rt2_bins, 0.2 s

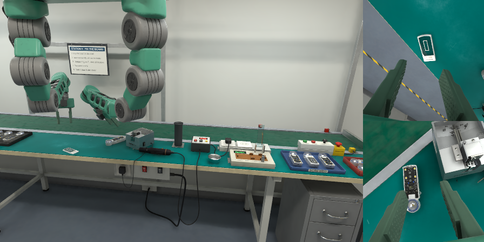R 384 138 142, 54 -20 -82, -34 -94 1, 51. L 280 395 154, -26 -18 -95, 73 -67 -7, 51. Base. Camera -784 -580 599, 92 25 -31, 27 -96 2

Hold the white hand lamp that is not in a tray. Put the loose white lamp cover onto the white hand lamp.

0 128 150 117 127 123 110 131 122 121 122 117 132 152 129 128 128 128
